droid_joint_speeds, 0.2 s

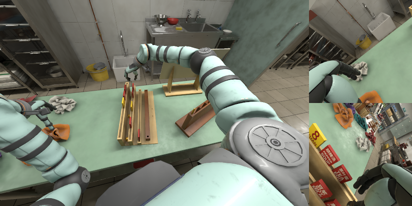R joints 87 50 -87 60 -70 53 108, 649 -188 187, 17 -7 -98, 37 93 0, 23, tips 13 22 105, 20 57 105, 6 57 105. L joints 43 -9 15 122 55 -159 59, 484 200 238, 0 0 -100, -100 0 0, 81, tips 13 10 103, 18 -89 104, 3 -90 105. Torso joints 282. Base. Head -29 46. Camera 109 -39 605, 55 -33 -77, -48 -88 4

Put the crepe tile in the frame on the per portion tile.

[-0.28, -0.56, 0.13, -0.98, 0.14, 0.03, -0.51, 0.71, 0.000, 0.000, 0.000, 0.000, 0.000, 0.000, 0.000, 0.000, 0.000, 0.00, -0.01, 0.01, 0.01, 0.00, -0.01, 0.00, 0.00, 0.000, 0.000, 0.000, 0.000, 0.000, 0.000, 0.000, 0.000, 0.000, 0.000, 0.000, 0.000, 0.00, 0.00, 0.00]
